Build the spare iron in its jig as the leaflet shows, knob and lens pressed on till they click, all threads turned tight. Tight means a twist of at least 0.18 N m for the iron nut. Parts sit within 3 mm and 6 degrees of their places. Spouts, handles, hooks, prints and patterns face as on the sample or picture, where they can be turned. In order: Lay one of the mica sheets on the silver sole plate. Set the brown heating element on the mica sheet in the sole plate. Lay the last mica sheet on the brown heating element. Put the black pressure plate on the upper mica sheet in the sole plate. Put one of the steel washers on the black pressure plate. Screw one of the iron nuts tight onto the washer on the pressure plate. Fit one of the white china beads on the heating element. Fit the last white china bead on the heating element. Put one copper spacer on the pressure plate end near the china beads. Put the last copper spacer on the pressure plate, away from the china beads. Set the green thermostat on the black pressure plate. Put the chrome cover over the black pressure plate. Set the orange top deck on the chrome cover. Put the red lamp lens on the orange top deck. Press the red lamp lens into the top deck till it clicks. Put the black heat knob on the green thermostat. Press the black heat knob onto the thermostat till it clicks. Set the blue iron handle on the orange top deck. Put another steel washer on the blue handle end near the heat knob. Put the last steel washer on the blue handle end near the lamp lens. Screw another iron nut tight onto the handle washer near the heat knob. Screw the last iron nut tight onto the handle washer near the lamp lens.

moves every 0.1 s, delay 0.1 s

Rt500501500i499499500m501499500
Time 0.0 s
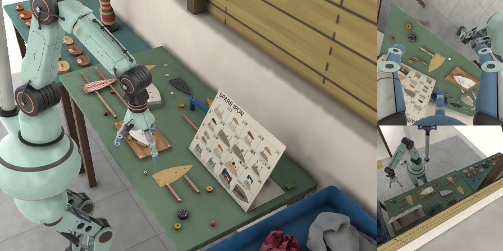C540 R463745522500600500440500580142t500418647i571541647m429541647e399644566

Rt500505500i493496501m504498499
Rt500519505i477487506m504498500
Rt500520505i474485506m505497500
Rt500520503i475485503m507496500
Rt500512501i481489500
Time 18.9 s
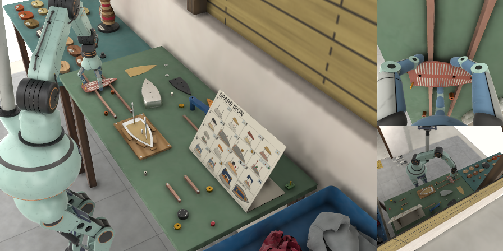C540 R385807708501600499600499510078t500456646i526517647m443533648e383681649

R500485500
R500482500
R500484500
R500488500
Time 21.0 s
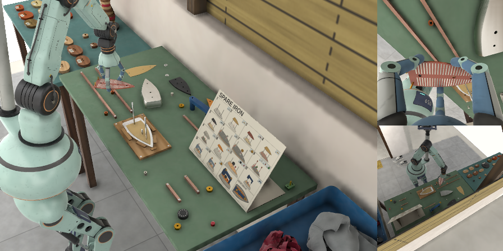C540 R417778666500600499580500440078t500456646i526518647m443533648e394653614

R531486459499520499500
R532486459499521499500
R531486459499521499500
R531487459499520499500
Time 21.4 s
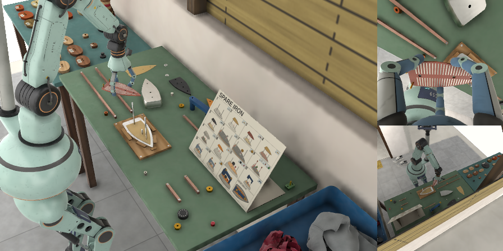C540 R430772648499600499558500418078t500456646i526518647m443533648e395647602

R531487459499520499500
R530490461498520500500
R530493461498520500500
R529500463499519499500
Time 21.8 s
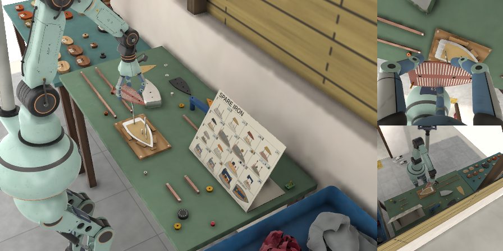C540 R443767630499600498530499405078t500456646i526518647m443533648e394645593

R526506466499517499500
R517512477499511499500
R509515490499505500500
R503510497499502500500
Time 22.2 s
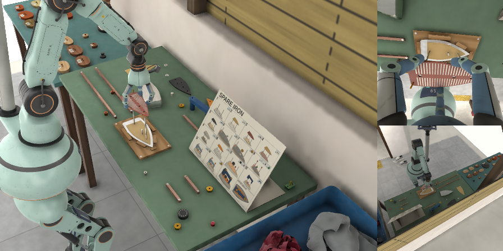C540 R452771618499600498509498400078t500456646i526518647m443533648e398646591

hold
R500500500
hold
R500501501
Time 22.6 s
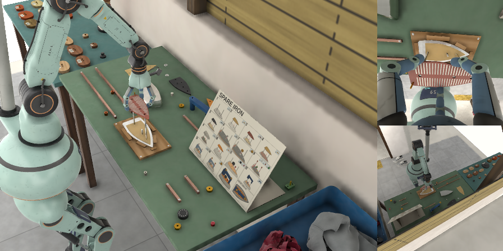C540 R453772618499600498508498400078t500456646i526518647m443533648e401647592

R500504501
R500506500
R500506500
R500505500
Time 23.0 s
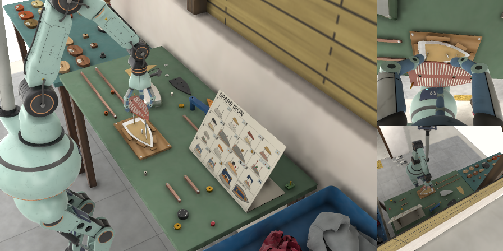C540 R453774618499600497508497400078t500456646i526518647m443533648e402647593

R500504500
R500504500
hold
hold
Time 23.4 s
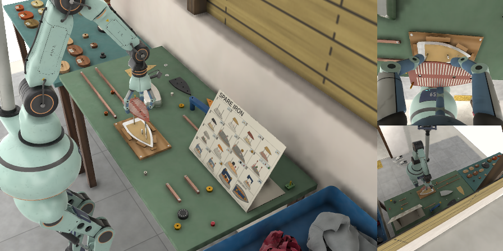C540 R453776618499600497508497400078t500456646i526518647m443533648e403648593

hold
R500504500
R500510500
R500519500
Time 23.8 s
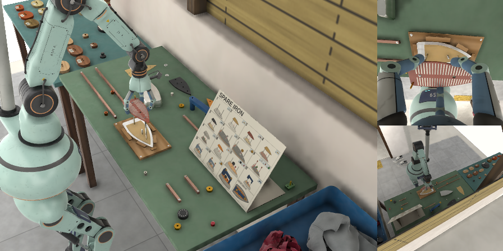C540 R453778618499600497508498400078t500456646i526518647m443533648e404649594

R500526500
R500529500
R500529500
R500529500
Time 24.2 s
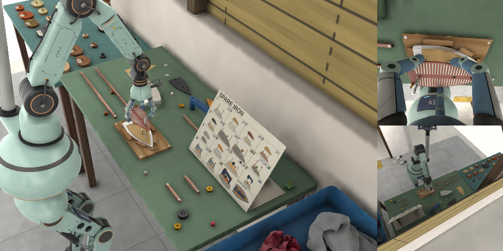C540 R453789618499600497508497400078t500456646i526518647m443533648e411653597

R500528500
R500524500
R500518500
R499512500
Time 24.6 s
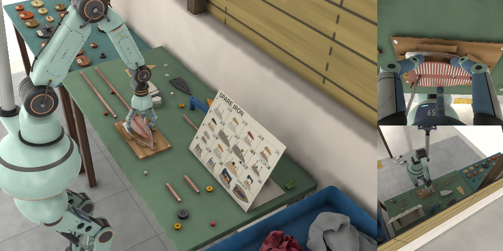C540 R453800618499600497508497400078t500456646i526518647m443533648e419659602

R499508500
hold
R500501500
hold
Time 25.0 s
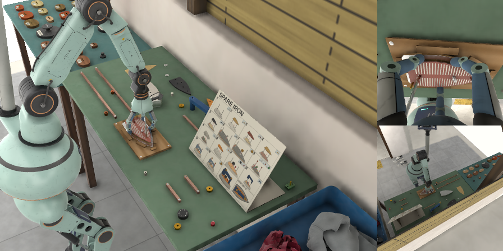C540 R453803618499600498508498400078t500456646i526518647m443533648e421662603

hold
Rt500487500i506503500m493504500
Rt500481499i509505500m492504500
Rt500476497i511506499m492505499
Rt500492500i505502500
Rt500506501i499498500m499501499
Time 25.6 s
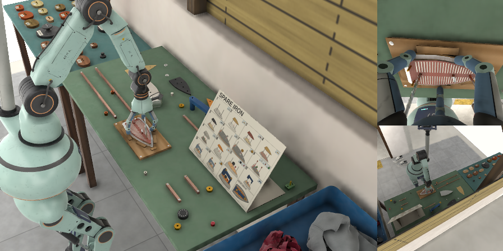C540 R453803618499600498508498400104t500436644i535522646m436537648e421662603

Rt500512502i496496500m501499499
Rt500509501i496496500m502499500
hold
Rt500502500
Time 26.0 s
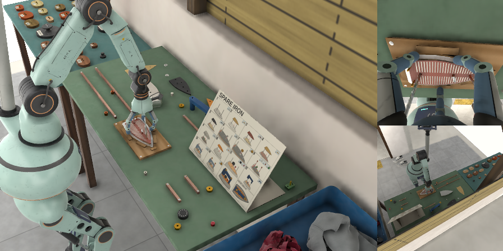C540 R453803618499600498508498400093t500446646i532519647m437537647e421662603

hold
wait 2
R501497501
R502492502
R502481501
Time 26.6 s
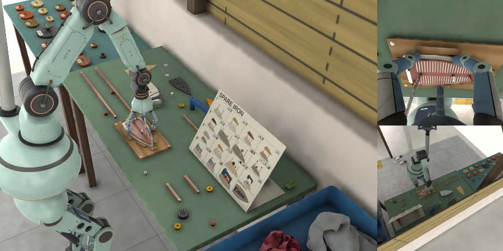C540 R453802618499600498508498400092t500447646i531518647m437537647e421661603

R501470500
R500460500
R500453500
R500452500
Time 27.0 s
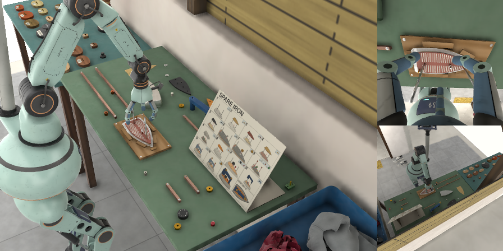C540 R454788618500600498508498400092t500448646i531518647m437537647e413654599

R500454500501500500500
R499466499
R498480498502500500500
R499491499
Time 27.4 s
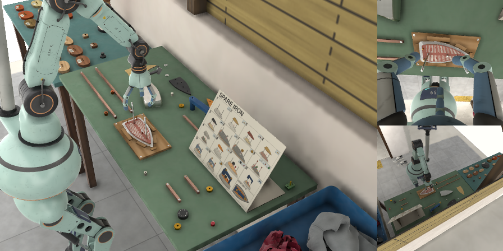C540 R453771618500600499509499400092t500448646i531518647m437537647e400646591

hold
hold
hold
B501501500
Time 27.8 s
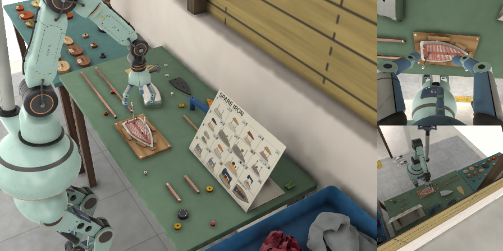C540 R453769618500600500509500400092t500448646i531518647m437537647e398645590

B503505499
B506510497
B509516495
B512521494
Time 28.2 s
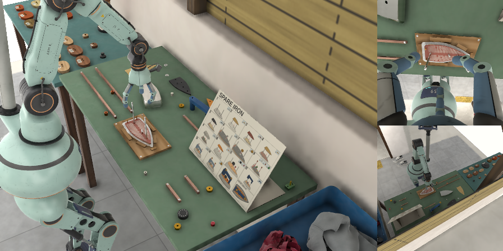C540 R453769622500600500508500400092t500448646i531518647m437537647e398645595

B514525493
B516528493
B518531492
B520533491
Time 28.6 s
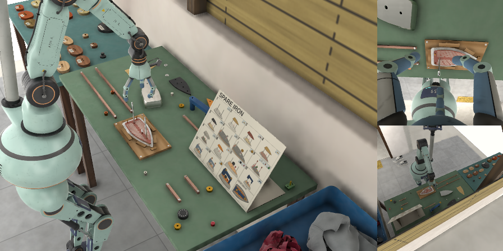C540 R452769632500600500506500400092t500448646i531518647m437537647e397645604

B521535490
B521537490
B521536490
B520535490
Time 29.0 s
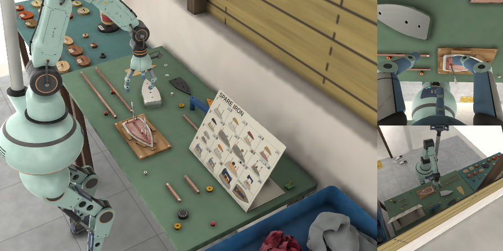C540 R452769648500600500503500400092t500448646i531518647m437537647e396645621

B520533490
B518531491
B517528492
B514524494
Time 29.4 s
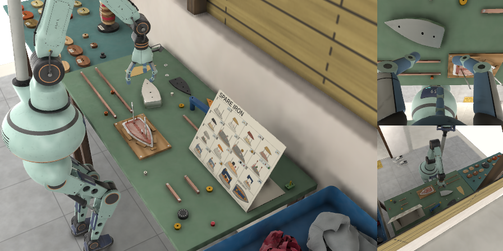C540 R452769662500600500500500400092t500448646i531518647m437537647e396645637

B511520495
B509516496
B506510497
B503505498
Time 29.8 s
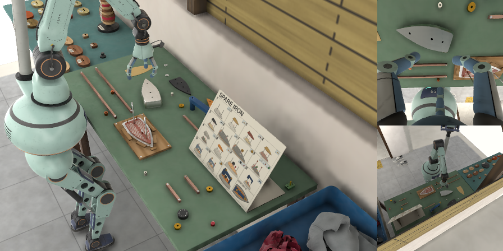C540 R453769670500600500499500400092t500448646i531518647m437537647e395645647

hold
hold
hold
hold
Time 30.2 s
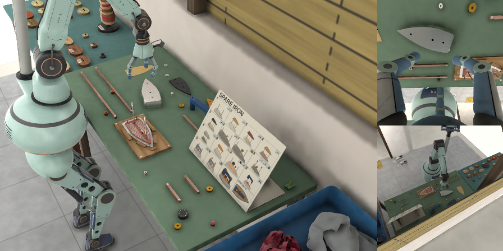C540 R453769670500600500498500400092t500448646i531518647m437537647e395645649

R499495505500497500500
R497492512500493500500
R493497526500485500500
R490506539500477500500
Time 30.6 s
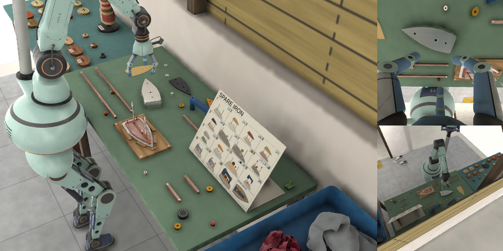C540 R452767674500600500506500400092t500448646i531518647m437537647e394645649

R489513546500473500500
R488517548500472500500
R487520548501472500500
R488522548501472500500
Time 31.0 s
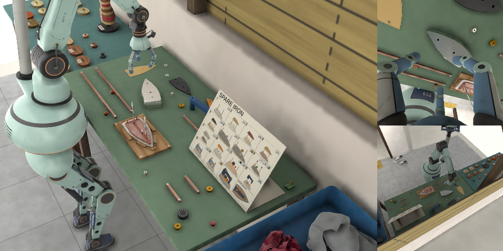C540 R446774697500600500550499413092t500448646i531518647m437537647e399649660

R488522547501473500500
R488522547501473500500
R488521548501472500500
R487521548501472500500
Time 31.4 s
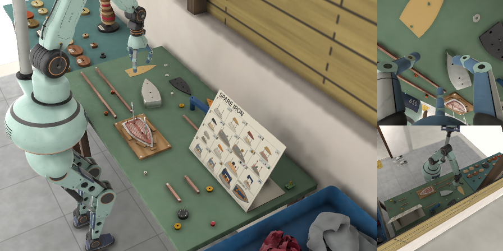C540 R442783715500600500577499437092t500448646i531518647m437537647e403655670

R487522547500472500500
R488522546500473500500
R489521544501474500500
R490518541501476500500
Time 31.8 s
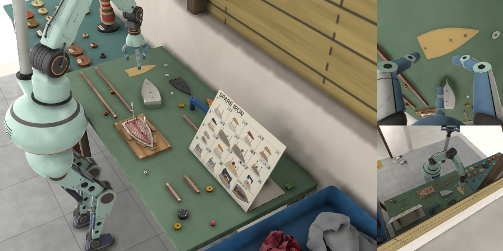C540 R436793738500600499598499479092t500448646i531518647m437537647e405667687

R493513531501482500500
R495509519501489500500
R497504509501495500500
hold
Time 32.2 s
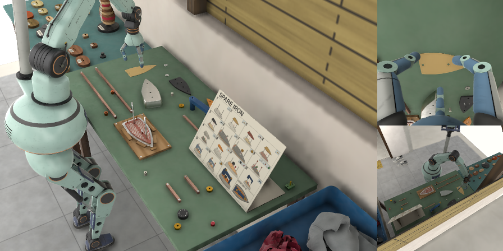C540 R433798748500600500600500498092t500448646i531518647m437537647e405673693

hold
R501500499
hold
hold
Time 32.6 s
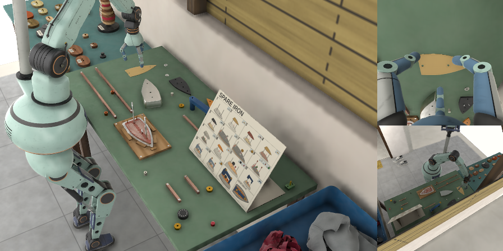C540 R433797748500600500600500498092t500448646i531518647m437537647e405673694

R500500500t500513500i495497500m503498499
hold
hold
Rt500504500
hold
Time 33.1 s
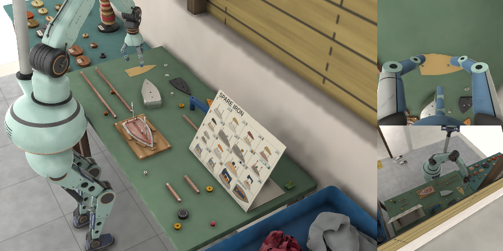C540 R433798748500600500600500498078t500459646i527516646m440535646e405673694

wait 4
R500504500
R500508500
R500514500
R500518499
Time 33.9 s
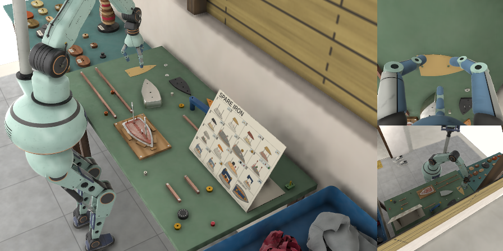C540 R433799748500600500600500498077t500460646i526515646m440535646e405674694

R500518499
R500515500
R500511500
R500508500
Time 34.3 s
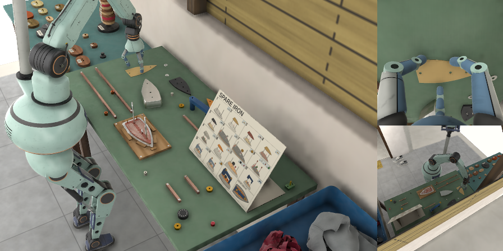C540 R433807748500600500600500498077t500460646i526515646m440535646e407679697

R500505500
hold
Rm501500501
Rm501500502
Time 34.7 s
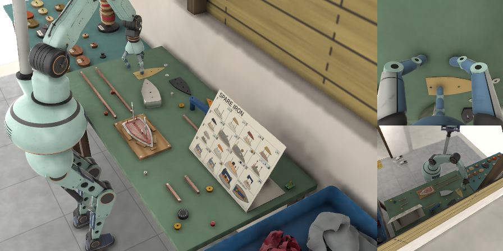C540 R433809747501600500600499498077t500460646i526515646m440534646e407680698

R500500500m502500502
R500496500m503500502
R500491500
R500482500m501500500
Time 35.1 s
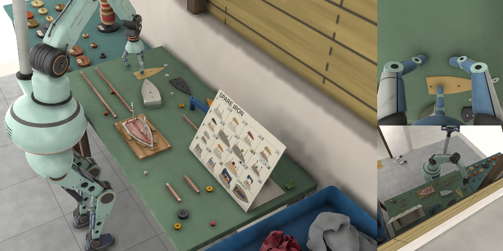C540 R433807748501600500600499498076t500460646i526515646m441535648e407679698

R500476500m499500499
R500479500m498500499
R500486499m498500499
R500493500
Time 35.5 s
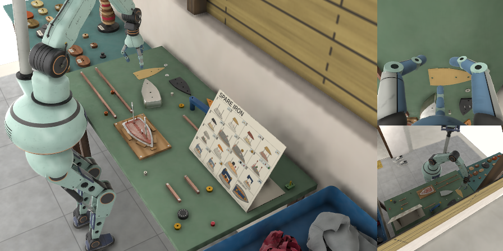C540 R433799747501600500600500498076t500460646i526515646m441534647e405674694

hold
hold
hold
R503496498
R508494495
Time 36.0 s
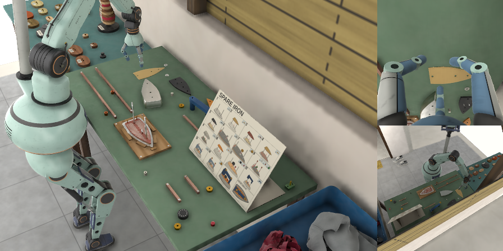C540 R434797747500600500600500498077t500460646i526515646m440534647e405673694

R518497490
R525501486
R523503488
R515504492501499500500
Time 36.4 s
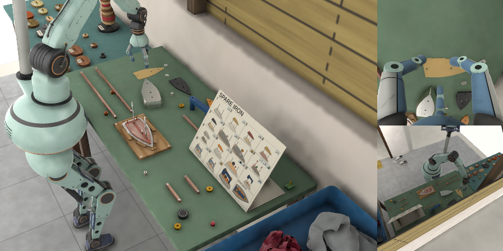C540 R442796743500600500600500498077t500460646i526515646m440534647e408672691

R507503496
R502500499500500500500
hold
hold
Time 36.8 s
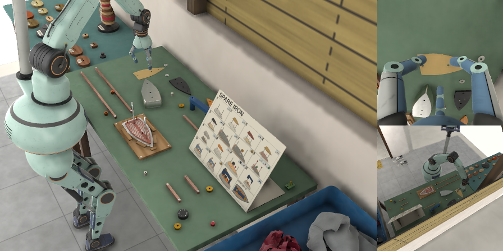C540 R445797741500600501600500499077t500460646i526515646m440534647e410673690

R500504500
R500509500
R500514500
R500518500
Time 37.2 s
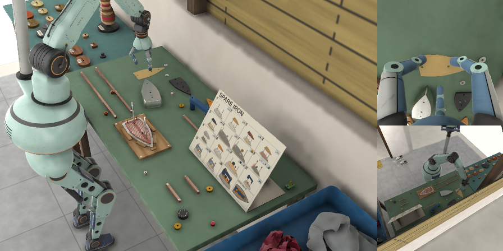C540 R445801741500600501600500499077t500460646i526515646m440534647e411675691

R500518500
R500515499
R500511499
R500509500
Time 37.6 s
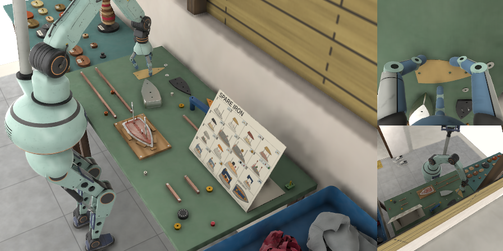C540 R445807741500600501600500499077t500460646i526515646m440534647e413679693

hold
hold
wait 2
Rm516491500
Rm523487501
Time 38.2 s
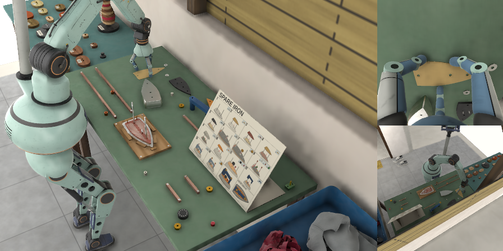C540 R445808741500600501600500499077t500460646i526515646m440534647e413680694

Rm525486500
Rm524486497
Ri498501500m524486497
Rt500504500i496503500
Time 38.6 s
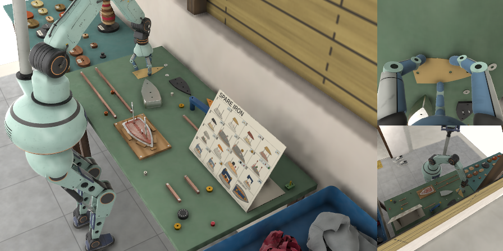C540 R445808741500600501600500499068t500459647i528513647m454527648e413680694

Rt500506500i493506500
Rt500509499i490509499
Rt500511498i487512498
Rt500512497i485513497
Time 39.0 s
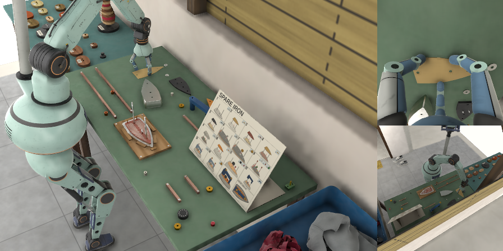C540 R445808741500600501600500499068t500460647i528514647m454528648e413680694

hold
hold
R500497499
R500492499
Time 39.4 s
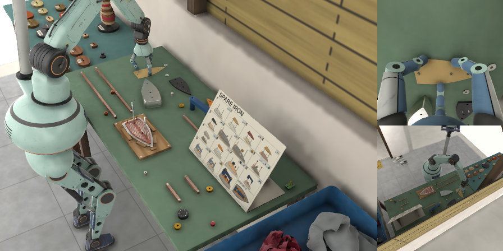C540 R445808741500600501600500499068t500464646i525520647m451530648e413680694

R500486500
R500483500
R500485500
R500489500
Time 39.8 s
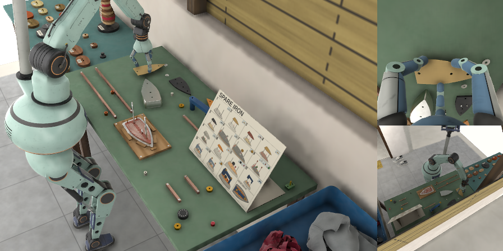C540 R445802741500600501600500499068t500464646i525520647m450530648e412676692

R500494501
hold
R500500500
hold
R501498499
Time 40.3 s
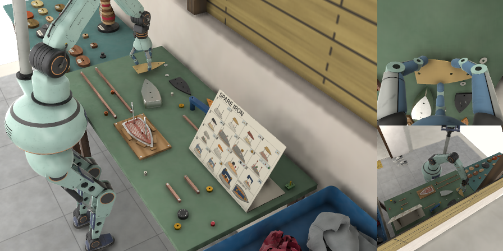C540 R444800741500600501600500499068t500464646i525520647m450530648e411675691

R501492497500501500500
R501485492500503500500
R501479478500508500500
R502476464499513500500
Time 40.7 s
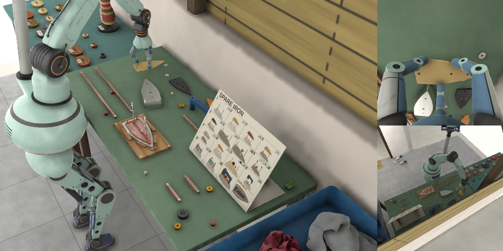C540 R445795739500600501600500495068t500464646i525520647m450530648e410672689

R503477454499516500500
R504482451499517501500
R504485449499518501500
R504487449499518500500
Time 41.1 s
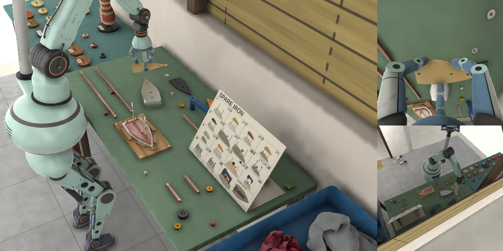C540 R446786718500600501596500471068t500464646i525521647m450530648e407661676

R504488448499518500500
R504488448499518500500
R504488448499518500500
R504488448499518500500
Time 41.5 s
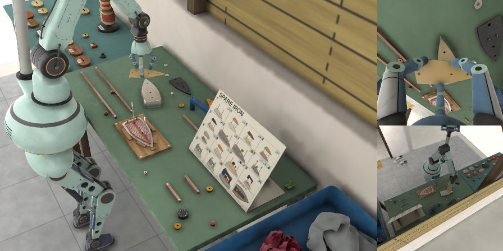C540 R448781696500600501584500446068t500464646i524521647m450530648e404653663

R504488448498518500500
R504488448498518500500
R505489449499518500500
R505488448499518500500
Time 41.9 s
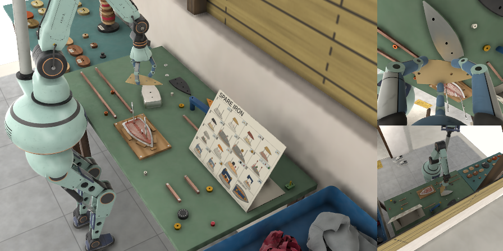C540 R449776673500600500566500425068t500464646i524521647m450530648e399647652

R504488448499518500500
R504488448498518500500
R504489448498517500500
R504489449499517500500
